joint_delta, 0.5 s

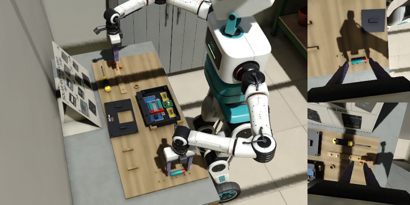R joints 96 41 -96 71 -85 89 26, 567 -294 985, 1 0 -100, 8 -100 0, 37. L joints 82 79 -91 110 -94 82 -54, 392 402 909, 0 0 -100, -100 -8 0, 80. Torso joints 394. Base. Camera 665 1165 2312, -13 -63 -76, -98 20 0

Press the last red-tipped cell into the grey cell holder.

L485497493495490481500500 B500500500
